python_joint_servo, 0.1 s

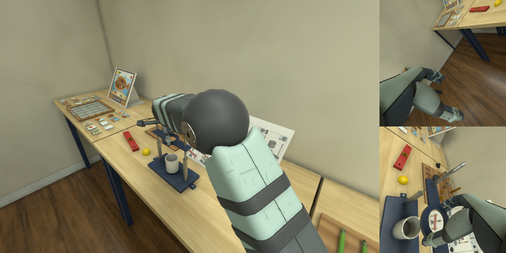R joints 142 -5 -8 77 15 -33 20, 635 -292 1043, -2 -5 -100, 83 -55 1, 64, tips 13 -1 105, 20 75 106, 5 75 106, -9 36 47. L joints 163 54 59 121 81 -16 -24, 424 271 1107, -1 0 -100, -100 -9 1, 72, tips 12 3 105, 20 -82 105, 6 -81 105, -8 -34 55. Torso joints 663. Base. Head -34 30. Camera 129 -49 1421, 72 -48 -51, -56 -83 0
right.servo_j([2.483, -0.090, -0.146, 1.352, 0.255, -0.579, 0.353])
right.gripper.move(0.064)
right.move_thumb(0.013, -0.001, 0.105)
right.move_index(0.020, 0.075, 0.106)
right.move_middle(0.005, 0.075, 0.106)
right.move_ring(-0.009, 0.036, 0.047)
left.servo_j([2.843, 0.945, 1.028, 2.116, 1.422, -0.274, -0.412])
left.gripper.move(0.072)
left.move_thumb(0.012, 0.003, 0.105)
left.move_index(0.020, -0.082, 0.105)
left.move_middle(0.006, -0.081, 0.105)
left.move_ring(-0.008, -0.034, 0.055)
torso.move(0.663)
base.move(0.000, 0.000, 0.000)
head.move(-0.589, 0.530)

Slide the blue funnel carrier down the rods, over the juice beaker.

right.servo_j([2.443, -0.085, -0.134, 1.401, 0.258, -0.492, 0.376])
right.gripper.move(0.049)
right.move_thumb(0.012, 0.011, 0.106)
right.move_index(0.019, 0.071, 0.106)
right.move_middle(0.005, 0.068, 0.104)
left.servo_j([2.844, 0.946, 1.028, 2.118, 1.423, -0.275, -0.412])
left.move_ring(-0.008, -0.034, 0.054)
head.move(-0.588, 0.530)
